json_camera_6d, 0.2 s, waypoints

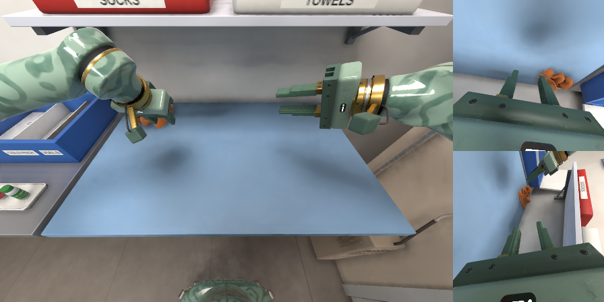R 127 -109 334, -81 -14 56, -38 -60 -70, 34. L -180 -89 429, 3 17 98, -100 -6 4, 41. Base. Head 0 50. Camera 1229, 0 -64 -77
{"right": {"position": [0.127, -0.109, 0.334], "rotation": [-0.439, 0.784, -0.439, -0.380, -0.604, -0.701], "gripper": 0.034}, "left": {"position": [-0.180, -0.089, 0.429], "rotation": [-0.063, 0.983, -0.172, -0.998, -0.057, 0.036], "gripper": 0.041}, "base": [0.000, 0.000, 0.000], "head": [-0.001, 0.873]}

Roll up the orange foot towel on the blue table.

{"right": {"position": [0.127, -0.109, 0.334], "rotation": [-0.438, 0.784, -0.439, -0.379, -0.604, -0.701], "gripper": 0.034}, "left": {"position": [-0.182, -0.084, 0.446], "rotation": [0.073, 0.979, -0.189, -0.995, 0.058, -0.084], "gripper": 0.041}, "base": [0.000, 0.000, 0.000], "head": [-0.001, 0.872]}
